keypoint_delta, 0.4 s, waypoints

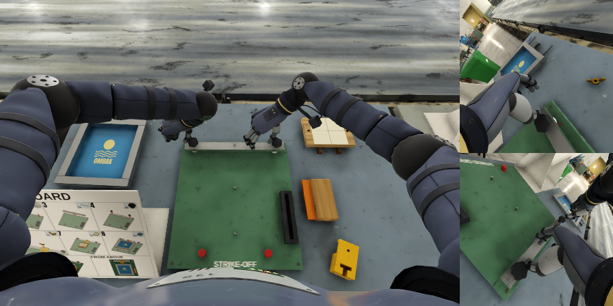R 111 629 410, 0 100 0, -94 0 -34, 45, tips 21 24 123, 24 84 125, 6 85 125, -10 40 66, -21 39 59. L -163 632 432, 0 100 0, 97 0 -25, 43, tips 4 -26 122, 23 -84 125, 7 -84 125, -10 -40 66, -21 -40 60. Base. Head 2 60. Camera 704, 0 86 50, 100 0 0

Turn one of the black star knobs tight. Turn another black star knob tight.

R528504481516500507483500494t486481501i500500500m500500500r500500500l501500500 L515502475521500495479500506t520524503i500500500m500501500r500500500l500500500 B501500499 E499499
